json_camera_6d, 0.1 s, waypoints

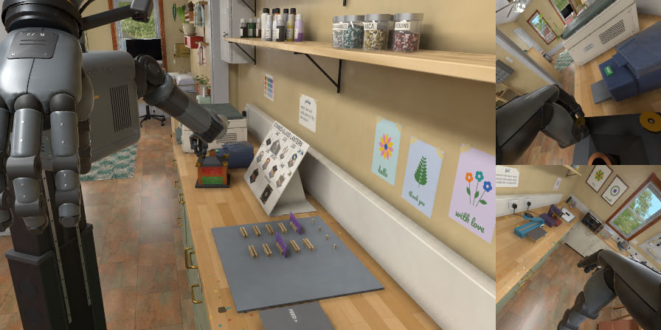R -160 16 357, -1 94 33, 19 32 -93, 96, tips 17 -13 122, 29 106 123, 6 107 125, -18 107 121. L -212 -50 1820, 0 94 33, 52 28 -81, 14, tips 20 -31 123, 25 -63 124, 6 -61 124, -14 -43 56. Base. Camera 660, 0 -95 -32
{"right": {"position": [-0.160, 0.016, 0.357], "rotation": [0.982, -0.057, 0.181, 0.190, 0.323, -0.927], "gripper": 0.096, "thumb": [0.017, -0.013, 0.122], "index": [0.029, 0.106, 0.123], "middle": [0.006, 0.107, 0.125], "ring": [-0.018, 0.107, 0.121]}, "left": {"position": [-0.212, -0.050, 1.820], "rotation": [0.854, -0.176, 0.489, 0.520, 0.284, -0.806], "gripper": 0.014, "thumb": [0.020, -0.031, 0.123], "index": [0.025, -0.063, 0.124], "middle": [0.006, -0.061, 0.124], "ring": [-0.014, -0.043, 0.056]}, "base": [0.000, 0.000, 0.000]}

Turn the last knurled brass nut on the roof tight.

{"right": {"position": [-0.161, 0.015, 0.358], "rotation": [0.982, -0.061, 0.181, 0.191, 0.321, -0.928], "gripper": 0.096, "thumb": [0.017, -0.013, 0.122], "index": [0.029, 0.106, 0.124], "middle": [0.006, 0.107, 0.125], "ring": [-0.018, 0.107, 0.121]}, "left": {"position": [-0.212, -0.051, 1.822], "rotation": [0.931, -0.133, 0.339, 0.364, 0.306, -0.880], "gripper": 0.000, "thumb": [0.017, -0.056, 0.113], "index": [0.024, -0.049, 0.119], "middle": [0.006, -0.051, 0.119], "ring": [-0.014, -0.043, 0.056]}, "base": [0.000, 0.000, -0.001]}
